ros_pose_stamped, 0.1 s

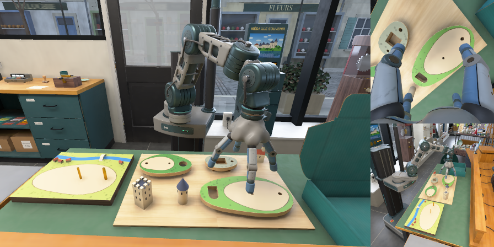R 490 379 134, 0 -1 -100, 97 26 -1, 160, tips 0 -93 158, 93 0 158, 0 93 158, -93 0 158. Base. Camera 976 355 476, -86 -28 -42, -32 95 1
pose: {position: {x: 0.4902, y: 0.3794, z: 0.1337}, orientation: {x: 0.610, y: 0.793, z: -0.007, w: 0.003}}
gripper: {position: 0.1604}
thumb: {thumb_x: 0.0000, thumb_y: -0.0933, thumb_z: 0.1575}
index: {index_x: 0.0932, index_y: 0.0000, index_z: 0.1576}
middle: {middle_x: 0.0000, middle_y: 0.0932, middle_z: 0.1576}
ring: {ring_x: -0.0931, ring_y: 0.0000, ring_z: 0.1576}
base: {forward: 0.0000, left: 0.0000, turn_left: 0.000}

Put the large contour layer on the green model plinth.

pose: {position: {x: 0.4940, y: 0.4026, z: 0.1274}, orientation: {x: 0.609, y: 0.793, z: 0.000, w: 0.002}}
thumb: {thumb_x: 0.0000, thumb_y: -0.0933, thumb_z: 0.1576}
index: {index_x: 0.0931, index_y: 0.0000, index_z: 0.1576}
middle: {middle_x: 0.0000, middle_y: 0.0931, middle_z: 0.1576}
